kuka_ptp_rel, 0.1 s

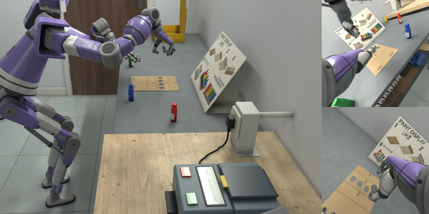R joints 110 54 -50 89 -118 100 -141, 583 -334 1004, -18 5 -98, 95 -26 -18, 25, tips 16 19 106, 16 75 107, 6 43 74, -10 41 66. L joints 88 -6 -59 114 31 -101 42, 403 -191 935, 4 -9 -99, -73 68 -9, 28, tips 56 -104 74, 26 -140 101, 5 -153 102, -17 -145 97. Torso joints 339. Base. Camera -116 -1782 1566, 38 79 -47, 91 -42 3

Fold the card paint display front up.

R: PTP_REL {A1 0.57, A2 0.35, A3 -0.33, A4 0.42, A5 0.32, A6 -0.12, A7 0.28}
L: PTP_REL {A1 -0.65, A2 -0.52, A3 0.53, A4 0.27, A5 -1.03, A6 -0.65, A7 -0.92}
SET_torso({t1 -9.0})
